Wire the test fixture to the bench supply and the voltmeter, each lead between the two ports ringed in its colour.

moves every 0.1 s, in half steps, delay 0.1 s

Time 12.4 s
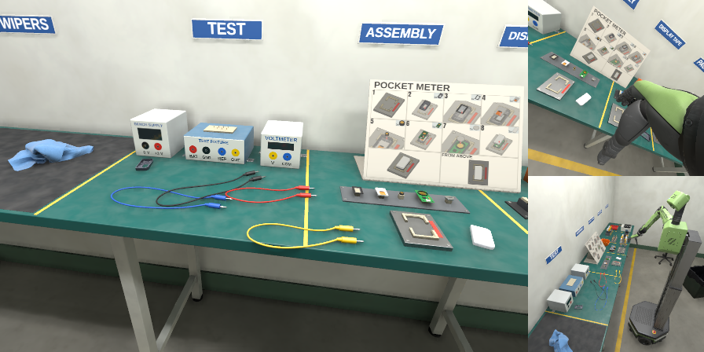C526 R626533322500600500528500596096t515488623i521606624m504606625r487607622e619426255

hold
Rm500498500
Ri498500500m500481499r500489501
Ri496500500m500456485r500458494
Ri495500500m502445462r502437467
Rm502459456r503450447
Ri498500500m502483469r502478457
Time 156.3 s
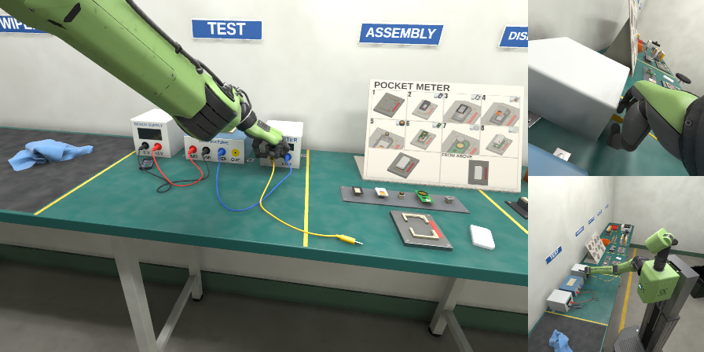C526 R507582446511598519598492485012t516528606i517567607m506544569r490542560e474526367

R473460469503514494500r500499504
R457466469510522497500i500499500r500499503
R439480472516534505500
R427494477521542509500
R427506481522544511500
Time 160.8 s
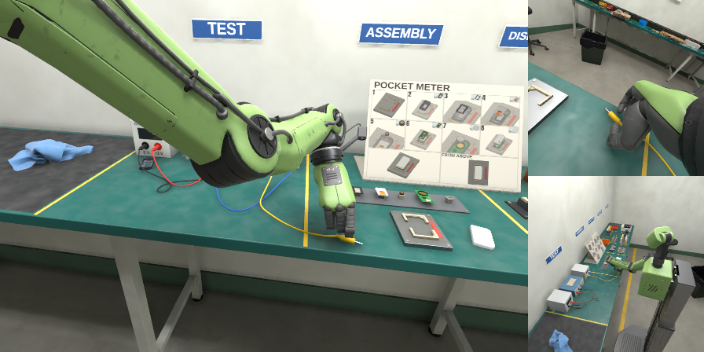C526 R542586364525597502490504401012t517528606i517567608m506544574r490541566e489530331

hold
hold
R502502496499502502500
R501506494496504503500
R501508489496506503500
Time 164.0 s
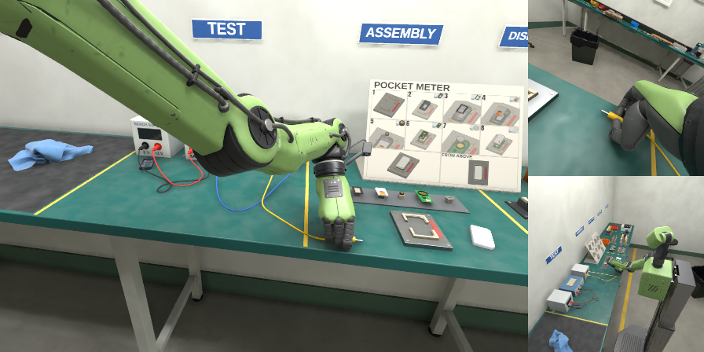C526 R542592360520598497484500401000t518537605i519556607m506544568r490541560e489528334

hold
Rm500501497
R500494500r500501499
R501490503500498500500
R502480510503496499500
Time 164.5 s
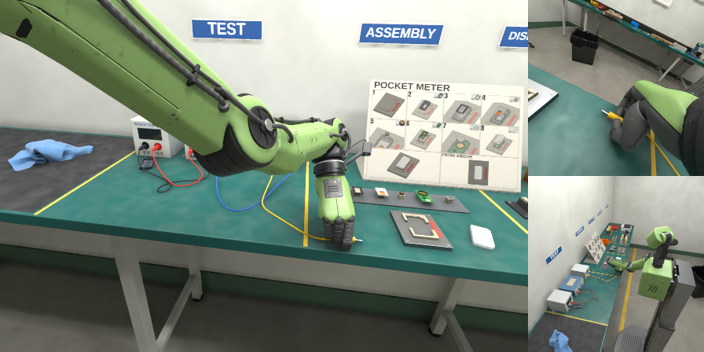C526 R542591360520598496484500401000t517537605i519556608m506545563r490542557e489528334

R502474523505492498500
R499468542511482501500
R494466562515474505500
R482468580517462511500
R473474594519454516500
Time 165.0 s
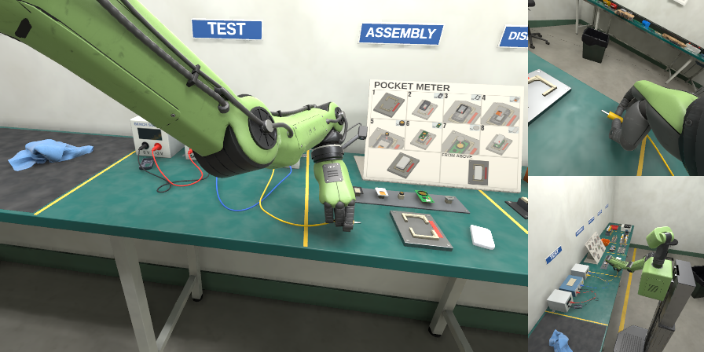C526 R542585369519598505496506400000t517537605i519556608m506545563r490542556e489528334

R461478599518446518500
R456480601518442518500
R451488598517440515500
R450492596519440512500
R448498586518444509500
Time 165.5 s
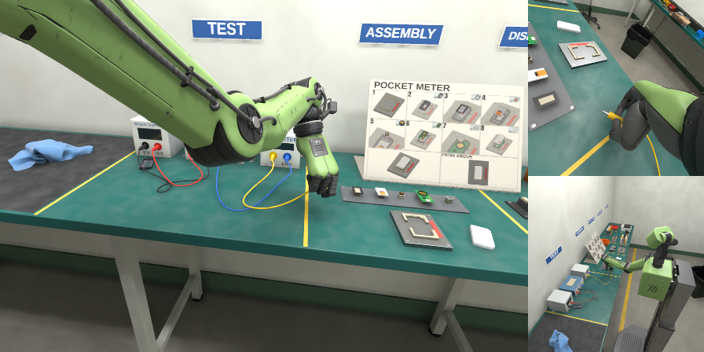C526 R531579394497597525539524411000t517537605i519556608m506545563r490542556e484528341

R454500573514452507500
R465502552511466505500
R478502534508478502500
R487502518
hold
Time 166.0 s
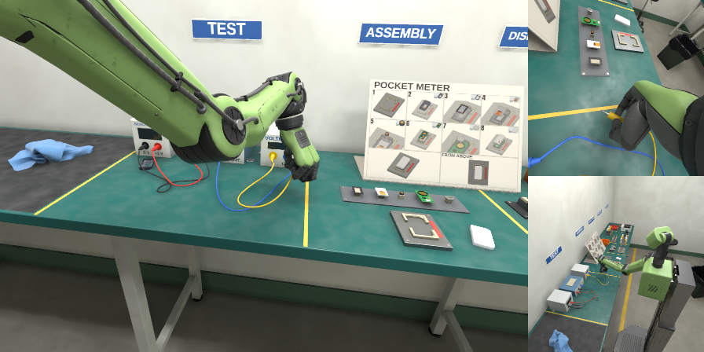C526 R520579410481593531567535435000t517537605i519556608m506545563r490542556e479529345

R499498502500500500500
hold
hold
B500500501
B500500510
R500500500 B500500528
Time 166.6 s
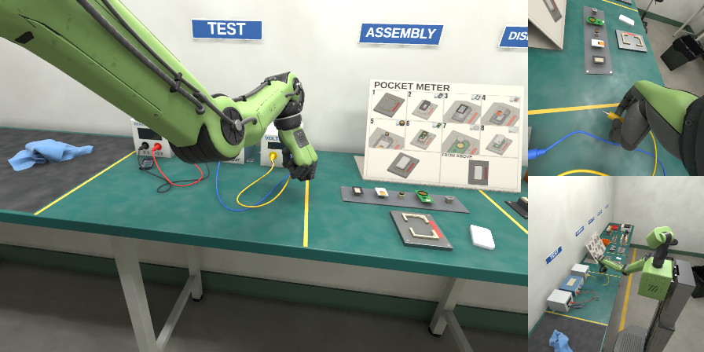C526 R519579412480593531568536436000t517537605i519556608m506545563r490542556e478529346

Rt504520487i505479483r499501499 B500500547
R496500503 B500500560
R496500502 B500500562
B500500556
B500500541
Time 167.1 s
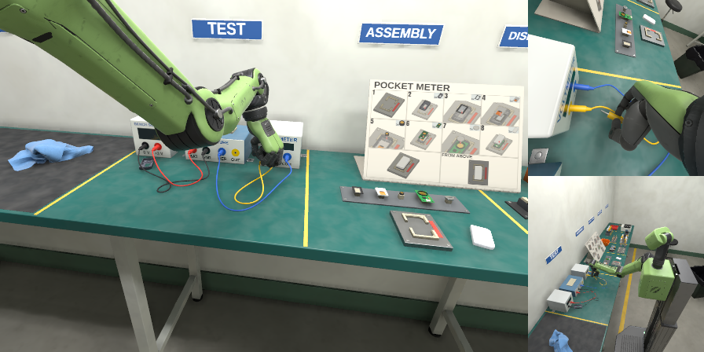C526 R497579433475593528578536449000t518537605i519556608m506545563r489543555e469529359

B500500522
R501500498
R504500498
hold
hold
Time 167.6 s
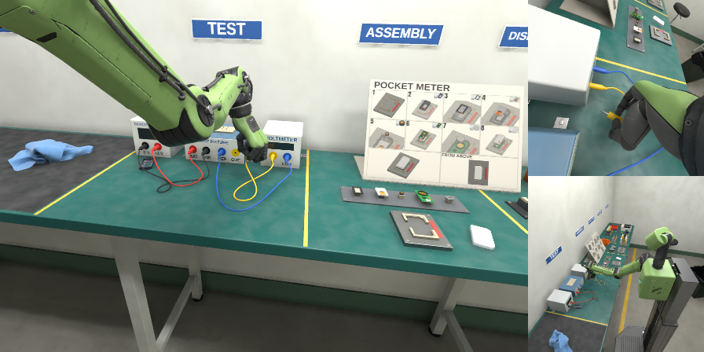C526 R490579438474593526581536453000t518537605i519556608m506545563r489543555e464530365

hold
hold
hold
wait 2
R494496500501496498500
R487492500504490498500
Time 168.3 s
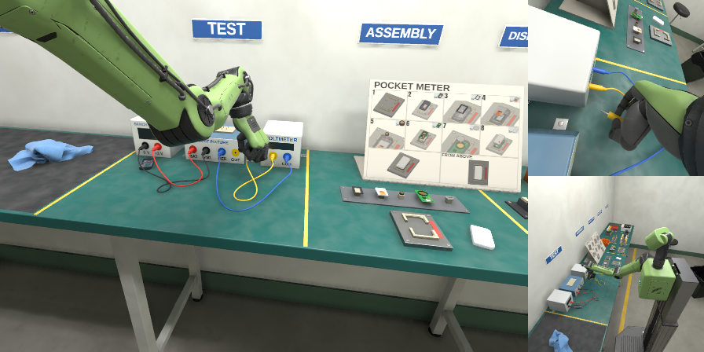C526 R490579438474593526581536453000t518537605i519556608m506545563r489543555e464529365

R473490498507480498500
R461494496510472498500
R450504494510466498500
R447514492510466498500
R454522495508472499500
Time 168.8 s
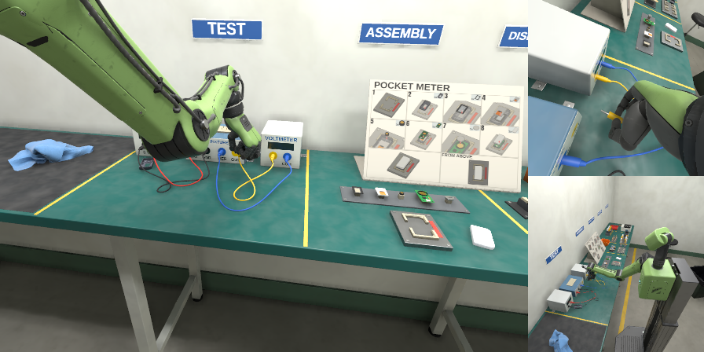C526 R482578437471592527589537472000t518537605i519556608m506545563r489543555e462535359

R466524500507480501500
R481520507504488501500
R492514509502494501500
hold
hold
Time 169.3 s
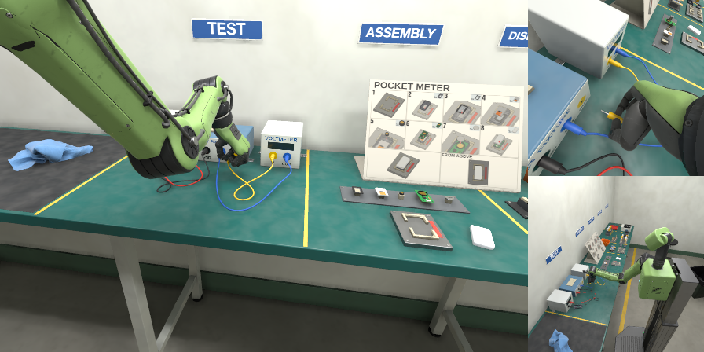C526 R475583438466590526592538488000t518537605i519556608m506545563r489543555e459539354

hold
Rt504520488i505478482
hold
R499500502
hold
R500500506
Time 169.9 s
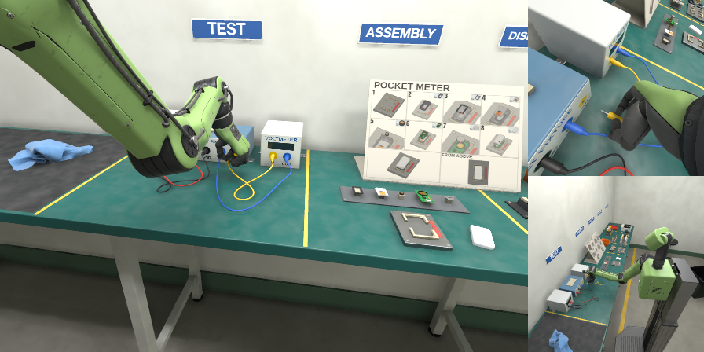C526 R475583438466590526592538488000t518537605i519556608m506545563r489543555e459539354

R502500510499500502500
R503502518
R505502525497500503500
R505502528
R504500529499500502500
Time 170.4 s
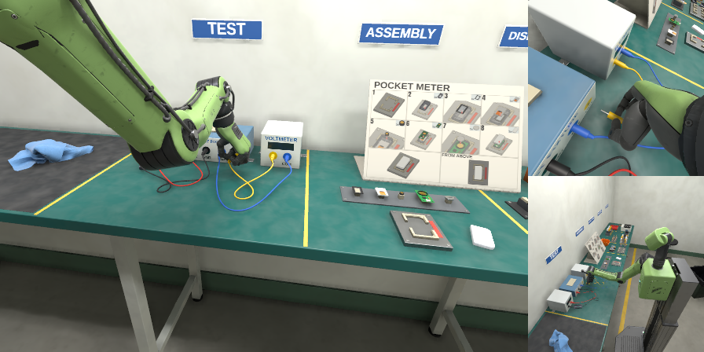C526 R476583442465590525591539488000t518536605i519556608m506545563r489543555e458536360

R503500524499500502500
R503500521499500502500
R503500515
R501498511
R501498508
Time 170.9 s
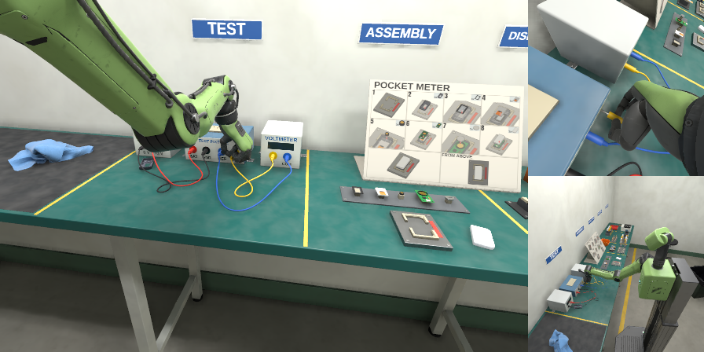C526 R476584447463590524591541488000t518536605i519556607m506545563r489543555e458532365

R500500506500500500500
hold
hold
hold
R502500504
R502498507
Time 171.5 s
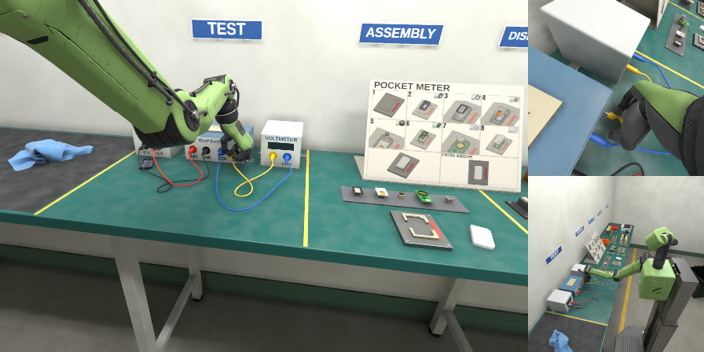C526 R476583448463590524590541488000t518536605i519556607m506545563r489543555e458531366

R501498511
R501496514502500501500
R500496518
R497496519
R498494521502500501500
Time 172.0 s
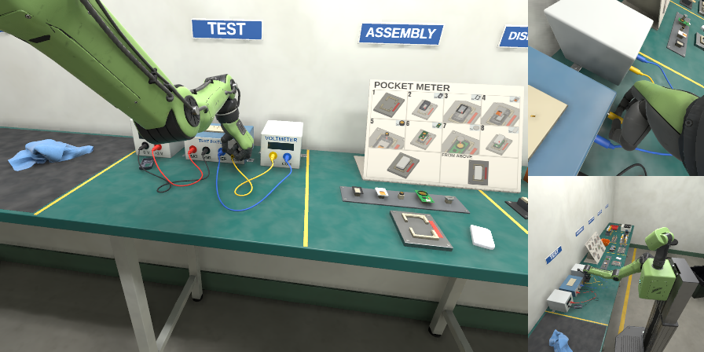C526 R477583450462589524590542488000t517536605i519556608m506545563r489543555e457529368

R499494523
R499494523
R498492524502498501500t504521486i505479484
hold
hold
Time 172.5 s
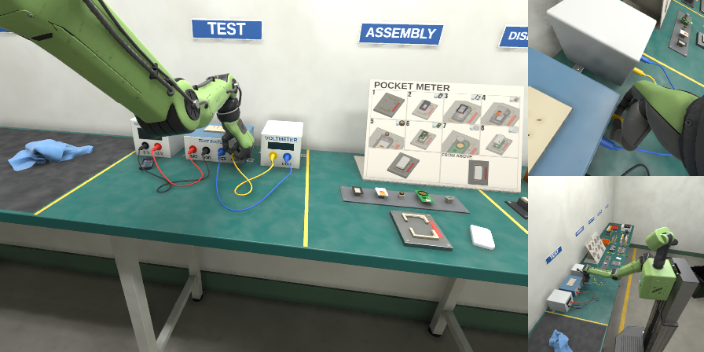C526 R477583452461589524589543487000t516537605i518557608m506545563r489543555e457528370

hold
R496494515t503511494i503488493
Rt500499500i500499500
R495496512t500498500i500501500
R496498507500498500500t500496501i500501500
R500500494498500499500t500495501i500501499
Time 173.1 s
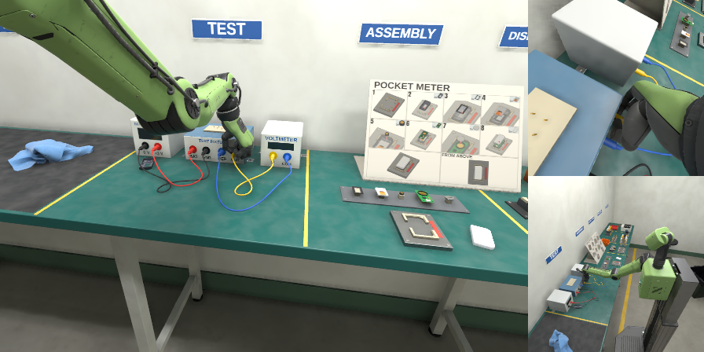C526 R476583453461589525589543488001t516537605i518561609m506545563r489543555e457527371

R502496488498500499500t500492502i499505499m500499503r500499502
R503490484498500499500t501494502i499506499m500499506r500499505
R507482482497500497500t501496500r500499506
R509470474498502496500i500501500m500500506r501499505
R508462465500500494500t501499500m500500506r501499505
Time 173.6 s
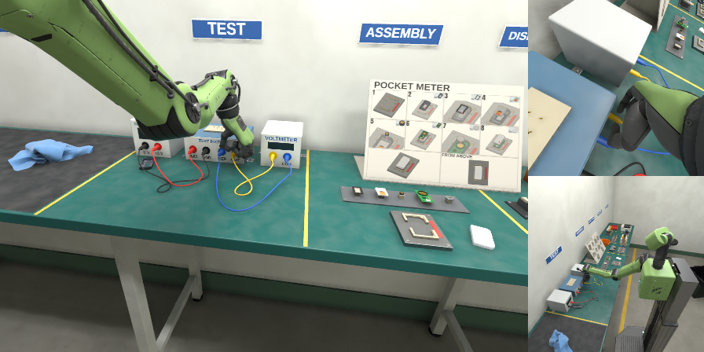C526 R477580450462590523590541487012t516528606i517568608m506544568r489542561e458529369

R502456454504498493500t501499500r500498504
R497456448508494491500r500499503
R491458443512490489500
R488462440514488486500
R487460434517486486500
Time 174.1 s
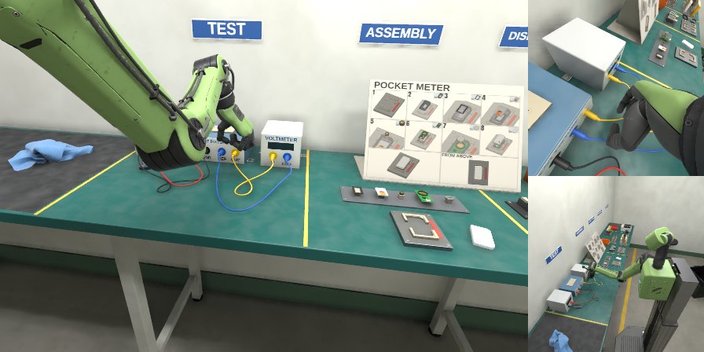C526 R477569437470591528594533493012t517528606i517567608m506544574r490540566e462537356

R484458432517484486500
R485458435514484486500
R485464440510486488500
R488474456508490491500
R490484471505494494500
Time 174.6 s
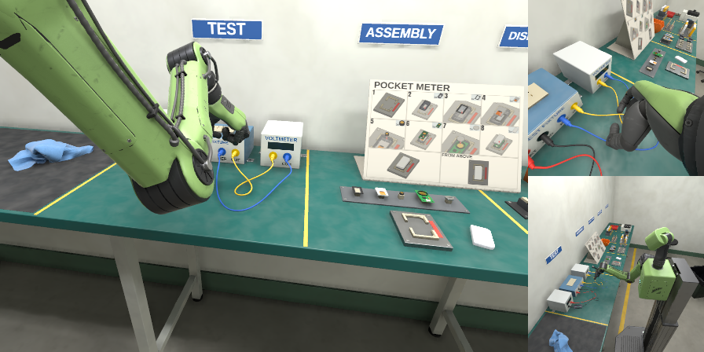C526 R475559421477590536597521509012t517528606i517567608m506544574r490540566e468544336

R493492486
hold
R499500502500500500500
hold
hold
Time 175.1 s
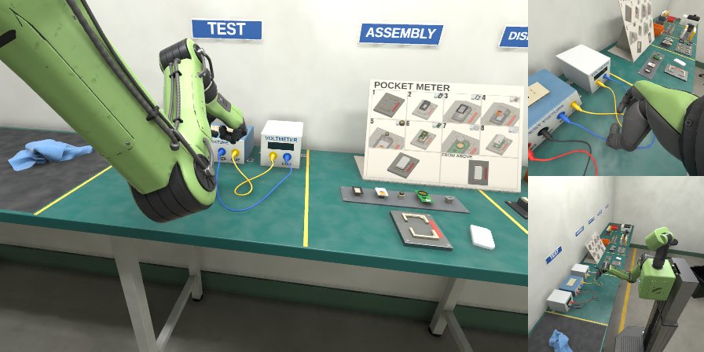C526 R474558419478590537597520511012t517528606i517567608m506544574r490540566e469544332

hold
hold
hold
hold
hold
